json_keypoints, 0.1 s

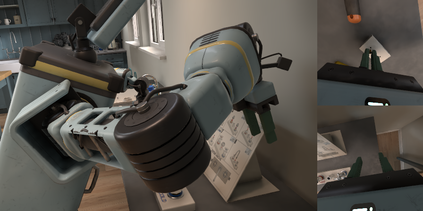R 464 -359 315, 29 -7 -95, 1 -100 8, 48. L 351 486 64, 0 0 -100, -69 72 0, 8. Base. Camera 117 -865 570, 22 93 -29, 97 -25 -7
{"right": {"points": [429.4, -350.4, 429.9, 464.0, -325.7, 312.7, 464.8, -393.0, 318.2]}, "left": {"points": [351.2, 486.0, 183.8, 341.8, 496.1, 63.8, 361.1, 476.0, 63.9]}, "base": [0.0, 0.0, 0.000]}

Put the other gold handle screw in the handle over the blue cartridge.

{"right": {"points": [429.2, -350.5, 429.9, 463.8, -325.8, 312.7, 464.6, -393.1, 318.2]}, "left": {"points": [350.8, 476.2, 236.8, 343.9, 483.3, 116.8, 357.8, 468.9, 116.8]}, "base": [0.0, 0.1, 0.000]}
